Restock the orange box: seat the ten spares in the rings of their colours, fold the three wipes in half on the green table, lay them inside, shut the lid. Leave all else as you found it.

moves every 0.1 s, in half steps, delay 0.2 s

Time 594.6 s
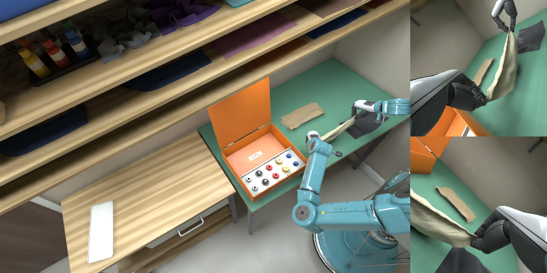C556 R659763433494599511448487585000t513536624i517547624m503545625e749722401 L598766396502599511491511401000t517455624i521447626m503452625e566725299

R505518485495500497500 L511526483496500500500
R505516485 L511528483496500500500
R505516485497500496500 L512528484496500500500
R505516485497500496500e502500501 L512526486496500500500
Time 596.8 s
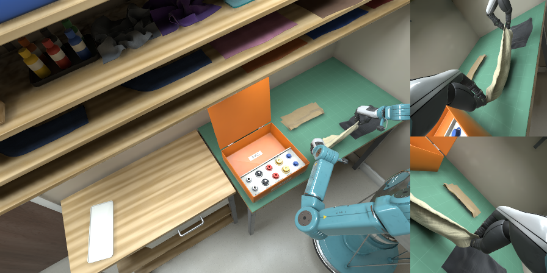C556 R662765427496600508448491585000t513536624i517547624m503545625e750723400 L602769389501600507491507401000t517455624i521446626m503452625e567727296

R492468521505500503500 L480460522504502500500
R489470526507500504500 L478462527507502499500
R486472533507500504500 L474466534507500499500
R483474539506500505500 L472468540e489480526
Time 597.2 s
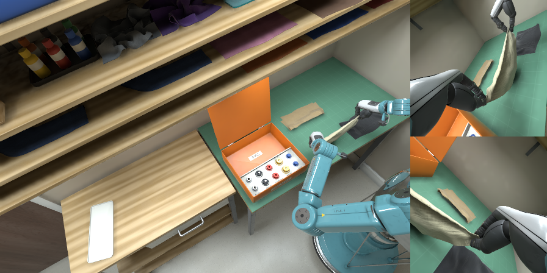C556 R660757432492599512448485584000t513536624i517547624m503545625e750720403 L598759394501599512490512401000t517455624i521446626m503452625e564723299

R480476546506500505500 L469474545504500500500e490482529
R477482547507500504500 L468480547507500499500
R475488546505500503500 L468488547507500499500
R476494544504500502500 L471492546
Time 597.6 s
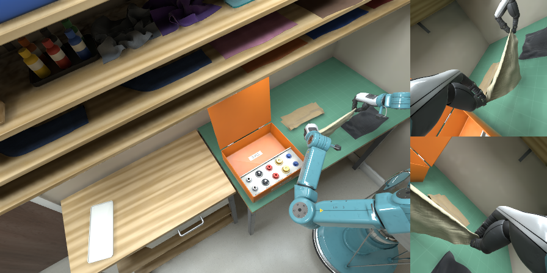C556 R656752441490598517449480583000t513536624i517547624m503545625e746719405 L592752403502599516490516402000t517455624i521447626m503452625e562720305

R475498546504500502500e476492513 L473498547504500500500
R473500545504500502500e473492514 L472500549
R473502547503500504500e472494511 L472504549
R473504547 L472504549503500499500
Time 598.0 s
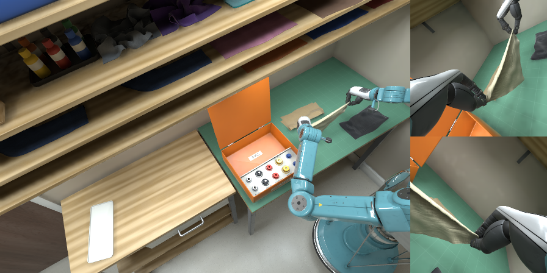C556 R651750451488597520449477583000t513535624i517547624m503545625e740717408 L586751413502598520490520402000t517455624i521447626m503452625e563718312

R476504544502500501500 L475504546504500500500
R478504540504500502500 L478504540
R482504531 L481504531
R489504523 L487504522502498501500
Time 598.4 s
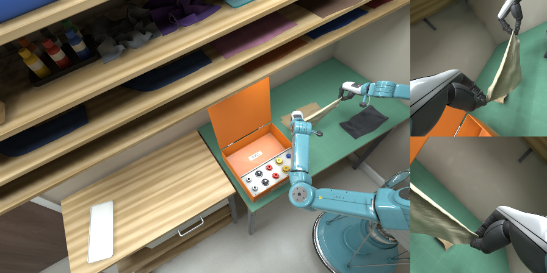C556 R646751459487597521449476583000t513535624i517547624m503545625e735717409 L581752422503598521490521403000t517455624i521447626m503452625e565717317

R494502513 L492502512
L497500505
hold
L500500500
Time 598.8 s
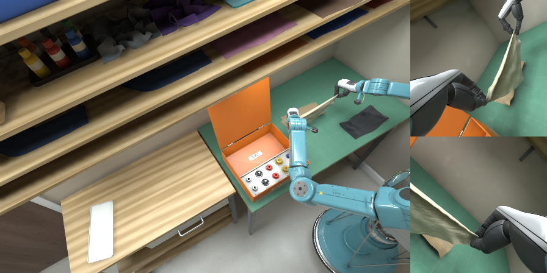C556 R643752464486597522449474582000t513535624i518547624m503545625e732716410 L578753427502598522491522403000t517455624i521447626m503452625e566716322

hold
hold
R502504496 L502504496
R504510493 L504510493
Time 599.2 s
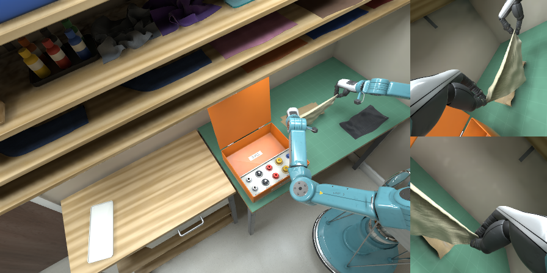C556 R643752464486597522449474582000t513535624i518547624m503545625e732716410 L578752427502597522491522403000t517455624i521447626m503452625e566716322

R505516489 L505516489498500499500
R506518487498500499500 L507520486
R508518484 L508518484
R512516479499500497500 L511514481497502501500
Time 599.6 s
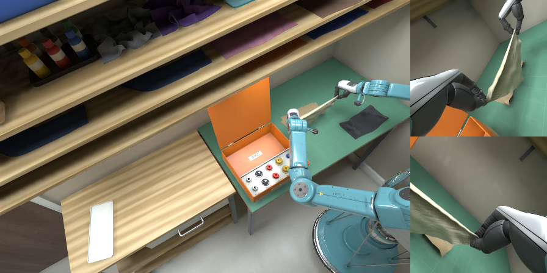C556 R644754463487597522449474582000t513535624i518547624m503545625e732717409 L578754426502598522491522403000t517455624i521447626m503452625e566717320

R513510478497500496500 L513510478
R514506476 L514508476497500501500
R515506474 L515506474
R516504472498500499500 L516504472498500499500
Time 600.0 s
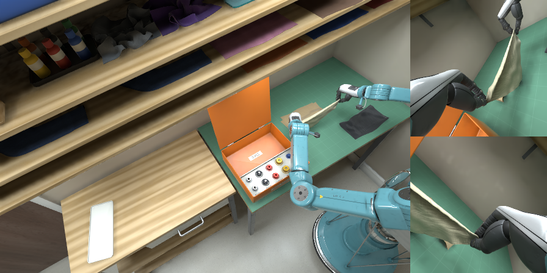C556 R646757459488597521449476583000t513535624i517547624m503545625e735719408 L581757422502598520490521403000t517455624i521447626m503452625e566719317

R516502472496500498500e519498498 L516502472
R516504472496500498500 L516502472498500499500
R516504472496500498500 L518502473497500501500
R514504471 L519504471
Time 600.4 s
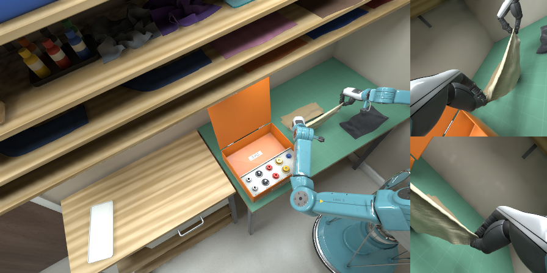C556 R650758452489598519449478583000t513535624i517547624m503545625e740720406 L584758415502598519491519402000t517455624i521447626m503452625e565721311

R515502474498500499500 L516504472497500501500
R515504474496500498500 L516506472
R514506476 L515506474498500499500
R514508476496500498500 L514510476496500498500
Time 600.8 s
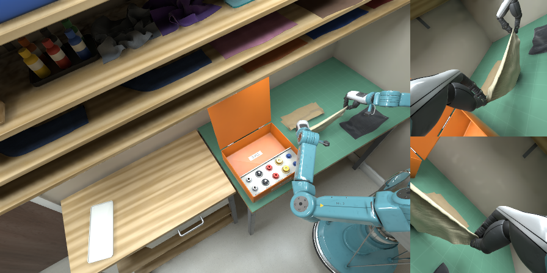C556 R653759447489598518449480583000t513535624i517547624m503545625e743720405 L587759410502598518491518402000t517455624i521447626m503452625e565722308

R513510478496500498500 L513510478496500500500
R511510478496500498500 L516514477496500500500
R511514478497500496500 L518516478496500500500
R511514478497498496500 L515518478496502500500
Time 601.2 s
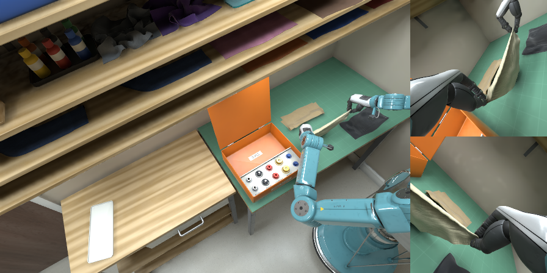C556 R655760442491598515449482584000t513536624i517547624m503545625e746721403 L591761405502599516491516402000t517455624i521447626m503452625e565723305

R511514478496498498500 L515520478496500500500
R511514478495500497500 L514520480496500500500
R510514480 L515518478
R509514482496500498500 L514518480496500503500
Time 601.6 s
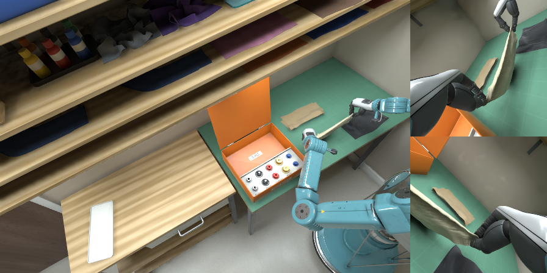C556 R658763437492599513448485584000t513536624i517547624m503545625e748722402 L594765400502599513491513401000t517455624i521447626m503452625e566724302

R509514482496500498500e510498498 L514520480495500502500
R509512482496500498500 L516520481
R509510482496500498500 L514520480496500500500
R509512482496500498500 L514520480
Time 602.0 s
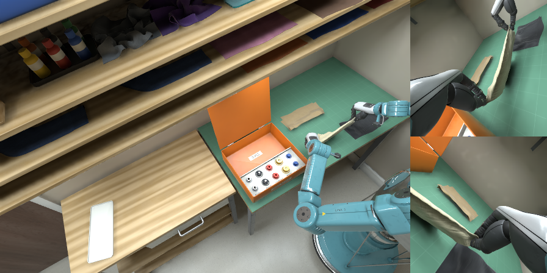C556 R660766433494599510448488584000t513536624i517547624m503545625e750722400 L597769395501600510490510401000t517455624i521446626m503452625e567726299

R508512484496500498500 L514520480496500500500
R506512483497500496500 L514518480e500502491
R506512483497500496500 L514520480496500500500
R504512482496500498500 L514520480
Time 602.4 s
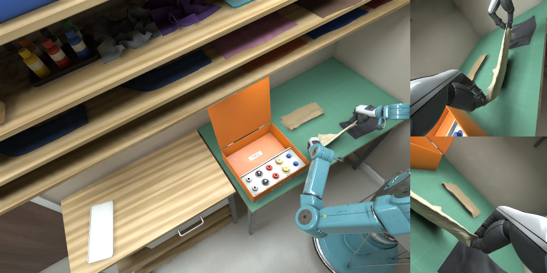C556 R662769429495600508448491585000t513536624i517547624m503545625e751723399 L600773391501600507491507401000t517455624i521446626m503452625e568728297

R505510485496500498500 L515520483497500501500
R503510488 L512518486497500501500
R503508490498500499500 L508514488
R502506492498500499500 L505510494497500501500
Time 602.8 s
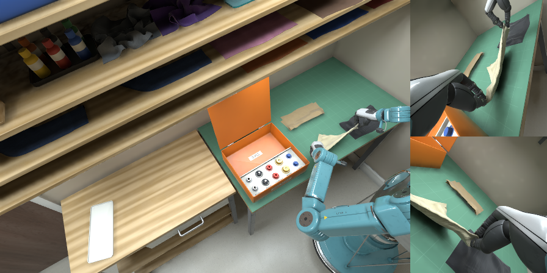C556 R663771426497600506448493585000t513536624i517547624m503545625e751724398 L603777387501600505491505401000t517455624i521446626m503452625e569729295

hold
L501502498
hold
R500500500
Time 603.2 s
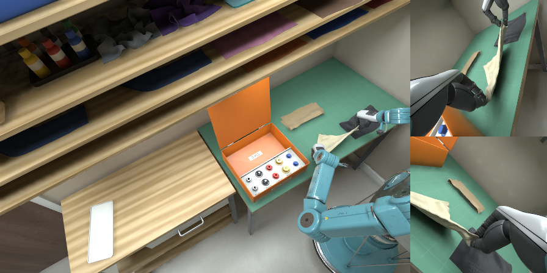C556 R663772424497600505448494585000t513536624i517547624m503545625e751725398 L604779386500600503491503401000t517455624i521446626m503452625e570730294

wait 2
L502510501
L503522499498500499500
L503528499
L503524499498500499500
L502516501
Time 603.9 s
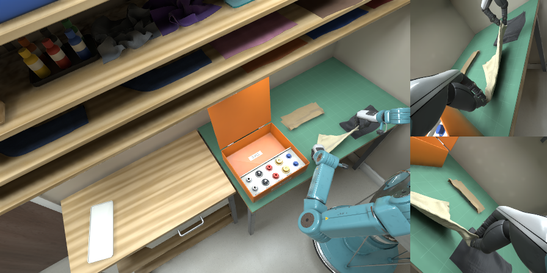C556 R663772424497600505447494585000t513536624i517547624m503545625e751725398 L605781385500600503491503400000t517455624i521446626m503452625e571730294

L500506500
hold
hold
Lt500489495i499508496m501502498
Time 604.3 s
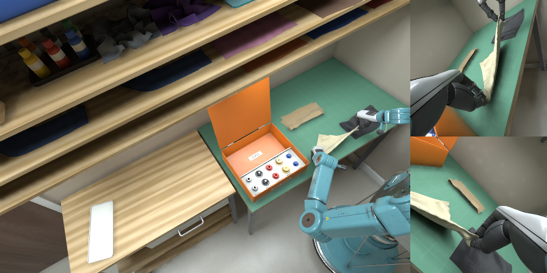C556 R663772424497600505448494585000t513536624i517547624m503545625e751725398 L605785385501600502491502400000t517455624i521446626m503452625e572731294

Lt499503499i500497499m501491500
Lt498520501i501482501m501484501
Lt498524501i500482500m500481501
Lt499521501i499485500m500485500
Lt500510500i499494499m500489500
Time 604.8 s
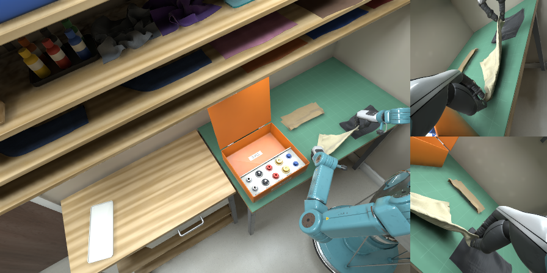C556 R663772424497600505448494585000t513536624i517547624m503545625e751725398 L605785385501600502491502400020t515470624i522432626m504437626e572731294

hold
hold
hold
hold
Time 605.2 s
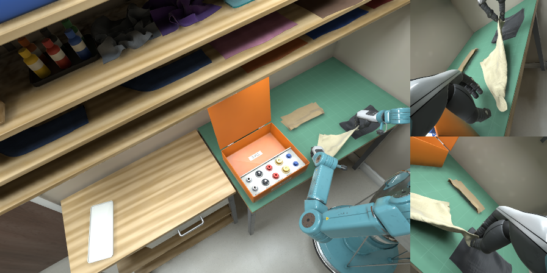C556 R663772424497600505447494585000t513536624i517547624m503545625e751725398 L605785385501600502491502400039t515480624i521426625m504426626e572731294

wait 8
L499496493
L498488486499500502500
L496480480
L495472478
L496466485500498500500
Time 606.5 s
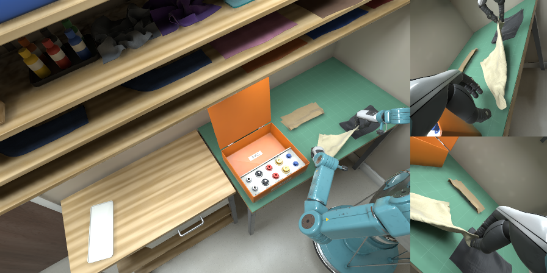C556 R663772424497600505447494585000t513536624i517547624m503545625e751725398 L604782383500600502491502400039t515480624i521426625m504426626e570730292

L500462496500496500500
L501458503502496501500
L503458508502496501500
L502464510503496499500
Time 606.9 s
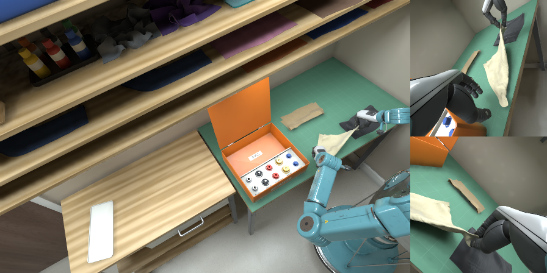C556 R663772424497600505447494585000t513536624i517547624m503545625e751725398 L604776381500600502492502400039t515480624i521426625m504426626e569728291

L504472511501496498500
L503480508
L503486508500498500500
L500492504
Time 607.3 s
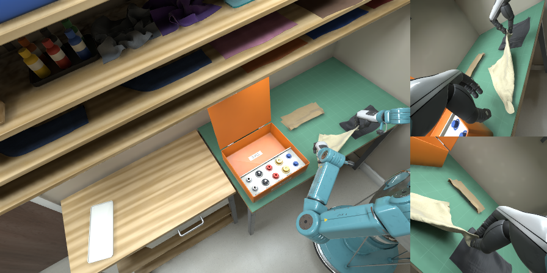C556 R663772424497600505448494585000t513536624i517547624m503545625e751725398 L605769383500600503495503400039t515480624i521426625m504426626e568728293

hold
hold
hold
L505500512t500498500i500501500m500501500
L509500527500496500500t500494499i500502500m500502499
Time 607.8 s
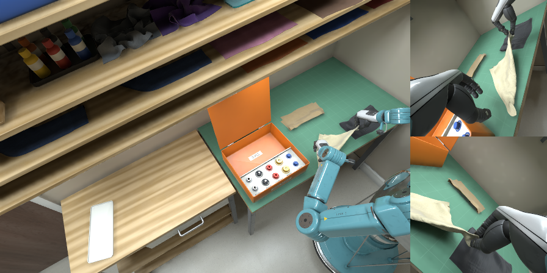C556 R663772424497600505447494585000t513536624i517547624m503545625e751725398 L605767384500600503496503400039t515480624i521426625m504426626e568728294

L514500545500494500500t500497500m500503500
L517500555500492500500t500497500m500501500
L520502559500492500500t501493499i500504500m500503500
L522502560500492500500t500501500i500500501m500501500
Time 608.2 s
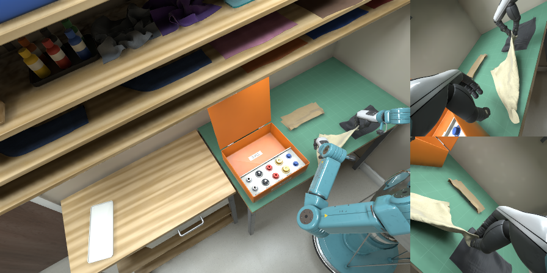C556 R663772424497600505448494585000t513536624i517547624m503545625e751725398 L606767389500600503498503400033t515476624i521428625m504428625e571730299

L524502561500492500500t500495499i500503499m500503499
L525502559502490501500t499503501i500501500m499500500
L525504557502490501500i500501500m500500501
L528508556500490500500i500499501m500499501
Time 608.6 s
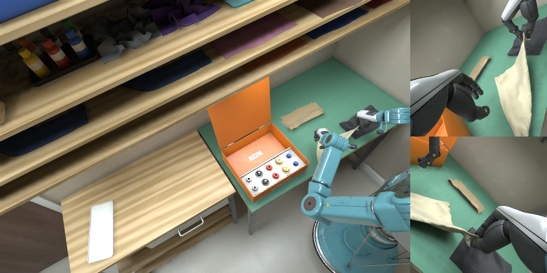C556 R663772424497600505448494585000t513536624i517547624m503545625e751725398 L611768401500600503504503400028t515474624i521430625m504430625e578732312

L529516554500488500500t500502500i500499500
L528524547502488501500e540498542
L524528538502488501500
L518528531502490501500
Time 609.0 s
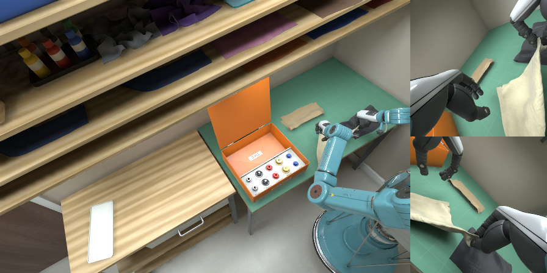C556 R663772424497600505448494585000t513536624i517547624m503545625e751725398 L616770413500600503512503401030t515476625i521430626m504430626e587733323

L516524521500494500500
L513518515500496500500
hold
hold
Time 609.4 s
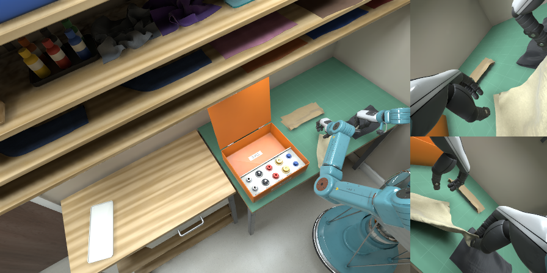C556 R663772424497600505447494585000t513536624i517547624m503545625e751725398 L621776421499600503519503402031t515476624i521430625m504430626e595733329

L500500500
hold
hold
L505504503500498500500t500497500i500501500m500502499
L509512504t501493499i500503500m500503499
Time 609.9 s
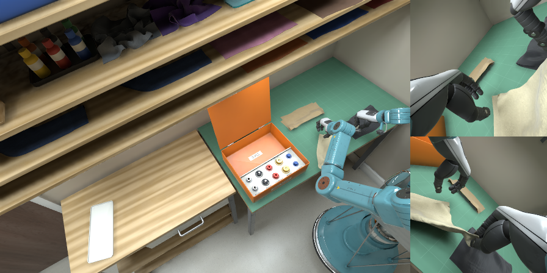C556 R663772424497600505447494585000t513536624i517547624m503545625e751724398 L621777421499600503520503402031t515476624i521430625m504430626e595733329

L514520507501496498500t500498500i500501500m500501500
L516526508501494498500t500501500i500501500
L516530508500494500500
L514532507502494501500
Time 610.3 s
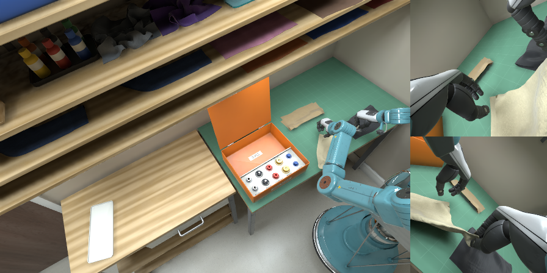C556 R663772424497600505448494585000t513536624i517547624m503545625e751724398 L624780422500600503522503403026t515473624i521432625m504432625e599734330

L511528505
L507524504
L504520502
L502516501
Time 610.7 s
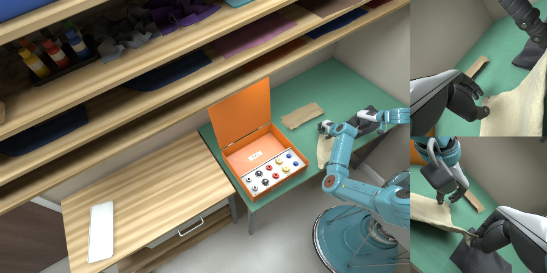C556 R663772424497600505448494585000t513536624i517547624m503545625e751724398 L626785424499600504525504403028t515475624i521432625m504431625e602735331

hold
L500502500
hold
hold
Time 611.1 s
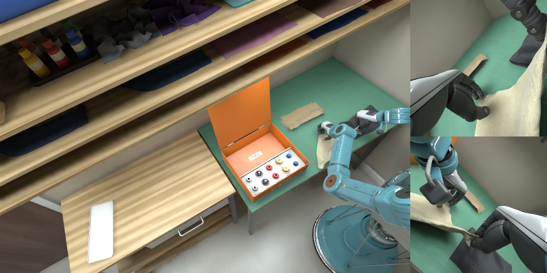C556 R663772424497600505447494585000t513536624i517547624m503545625e751724398 L627788424499600504525504403028t515475624i521432625m504431625e604735331

L500502500
L500504500
L500506500
L500506500
L500506500
L500506500
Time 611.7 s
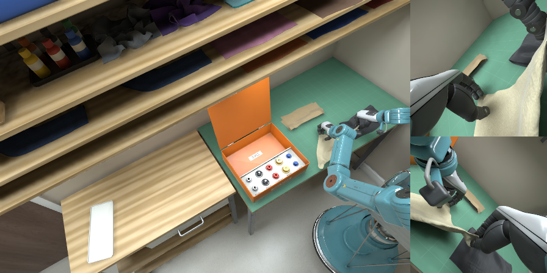C556 R663772424497600505447494585000t513536624i517547624m503545625e751724398 L627789424499600504525504403028t515475624i521432625m504431626e604735331

L500506500
L500504500
L500504500
hold
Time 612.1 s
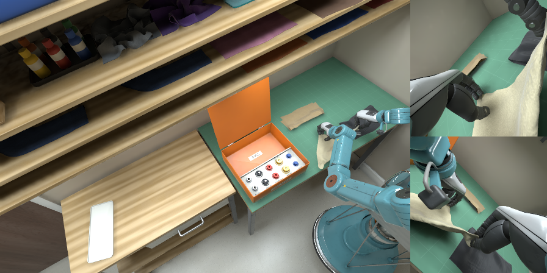C556 R663772424497600505447494585000t513536624i517547624m503545625e751724398 L627790424499600504525504403028t515475624i521432625m504431625e604735331

hold
L500504500502500501500
L501504498508500502500
L499504497510500503500
L499506497
hold
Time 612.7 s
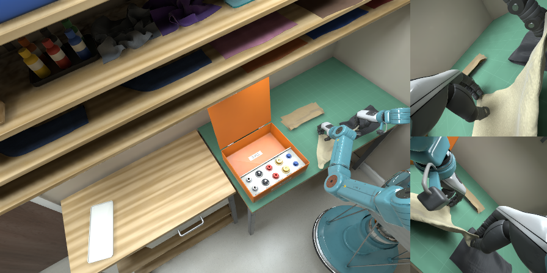C556 R663772424497600505447494585000t513536624i517547624m503545625e751724398 L627790424499600507525507403028t514475624i521432625m504431625e604736330

hold
Lt501500501
hold
Lt502500501
Lt502500500
hold
L498506499t501495500i500502500m500503500
L499506497t501494500i500505500m500505500
Lm500506500
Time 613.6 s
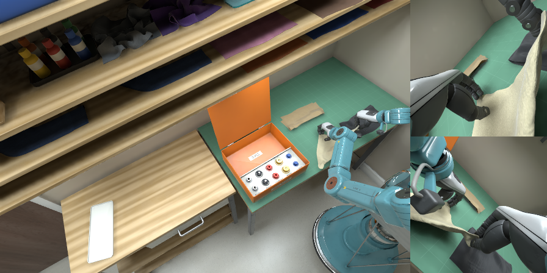C556 R663772424497600505447494585000t513536624i517547624m503545625e751724398 L627790424498600508525509404028t515475625i521432625m504431626e604736330

L500504496t500494500i500505500m500506500
L500504496t500494500i500505500m500506500
L500504496t500494500i500505500m500506500
Lt500494500i500505500m500506500
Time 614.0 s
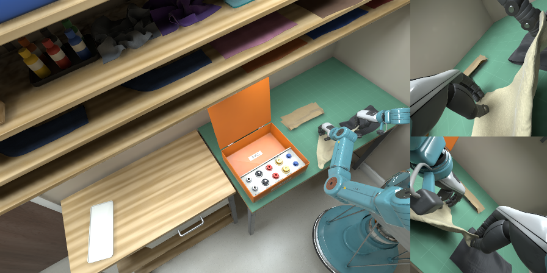C556 R663772424497600505447494585000t513536624i517547624m503545625e751725398 L627790423498600508525509404018t515470625i521437625m504438626e604736329

L500506496t500493499i500505500m500506499
L500504496t500493499i500505500m500506499
L500504496t500493499i500505500m500505500
L499504497i500506500m500505500
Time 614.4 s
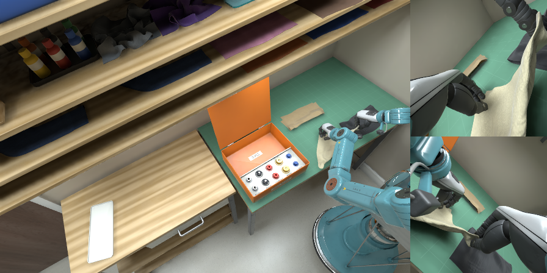C556 R663772424497600505447494585000t513536624i517547624m503545625e751724398 L627790423498600509525509404005t515464625i521443626m504445626e604737328

L500504496t500495500i500506499m500505500
Lt500495500i500506499
L500506496t501495500
L500506496t501496499i500503499
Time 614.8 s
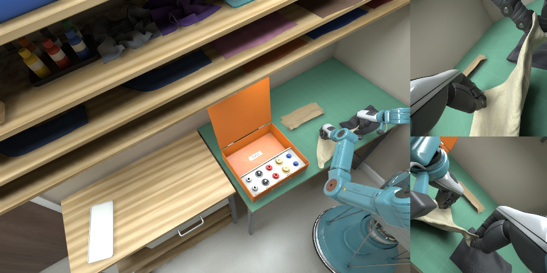C556 R663772424497600505447494585000t513536624i517547624m503545625e751724398 L628790422498600509525509404000t515459625i521449626m504451626e604737328

L498506495t501492497i499506498m500503498
L499506493t502488495i499509496m501505497
Lt502487495i498510496m501505497
L499504497
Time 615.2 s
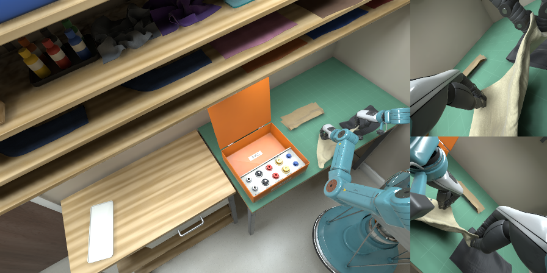C556 R663772424497600505447494585000t513536624i517547624m503545625e751724398 L628790421498600509525509404000t514457625i522449626m504452626e604737327

hold
hold
L499496497
L500492496498498499500
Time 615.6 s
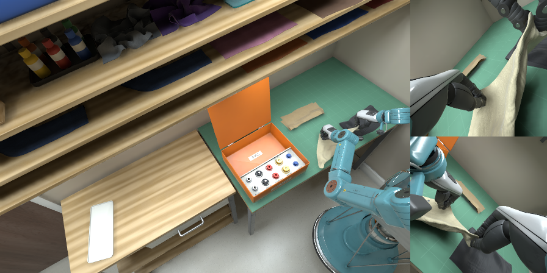C556 R663772424497600505447494585000t513536624i517547624m503545625e751724398 L628790421498600509525509404000t514455624i521449626m505453625e604738327

L501484494
L502480492496500500500
L501476489
L501476489
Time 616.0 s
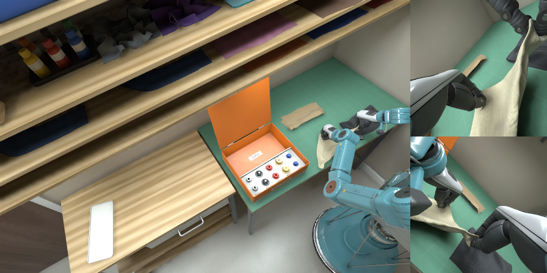C556 R663772424497600505447494585000t513536624i517547624m503545625e751724398 L628788419498600507526507404000t514455624i521448626m505453625e603738326

L503480490498500499500
L503482490
L501486494498500499500t501500500i500502499m500497500
L500492496
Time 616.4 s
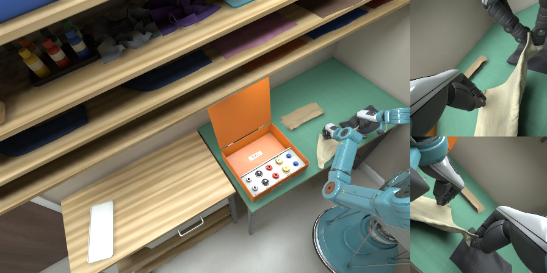C556 R663772424497600505447494585000t513536624i517547624m503545625e751724398 L628783417499600506525506403000t514455624i521448626m505453625e602738325

L499496497
Lt500498499m499499500
Li500504499
hold
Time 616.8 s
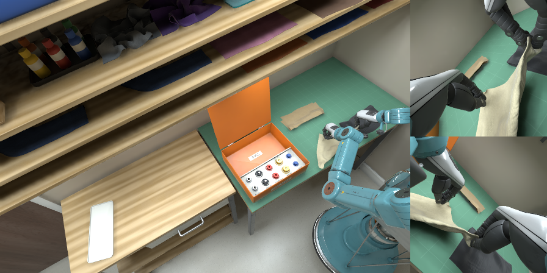C556 R663772424497600505447494585000t513536624i517547624m503545625e751724398 L628782416499600505525506403000t515456624i521447626m504451625e601738325

hold
Li500503499
Lt500499499
hold
hold
Lt500498499
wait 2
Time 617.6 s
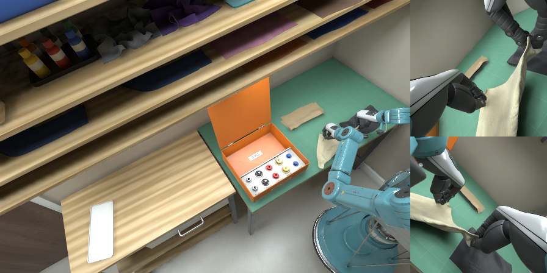C556 R663772424497600505447494585000t513536624i517547624m503545625e751724398 L628782416499600505525506403000t514457623i522448626m504451625e601738325

L502500501497504501500t500501500i500499500m500497501
L501500503497508501500t500510501i500491501m500490501
L500500504498514499500t500517501i501489500m500484501
L500502504498518499500t500516500i500483501m501486500
L501502507498522499500t500509500i499491499
L501502507497522501500
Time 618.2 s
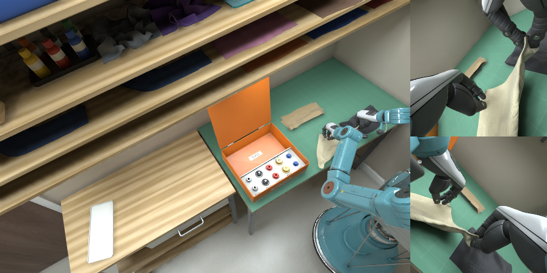C556 R663772424497600505447494585000t513536624i517547624m503545625e751724398 L629782417499600504520504402008t514465624i522442626m503441626e600737326

L501504507497522501500t501501500m500499500
L503506508498522499500
L504512511498524499500t501499500i500501500
L505516512498522499500
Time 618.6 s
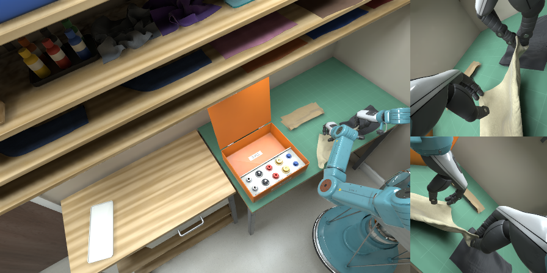C556 R663772424497600505447494585000t513536624i517547624m503545625e751724398 L629782418499600503504503400026t514474624i521433626m504433625e597735327

L505520509498518499500
L502520505498514499500
L501516503
L502512501500502500500
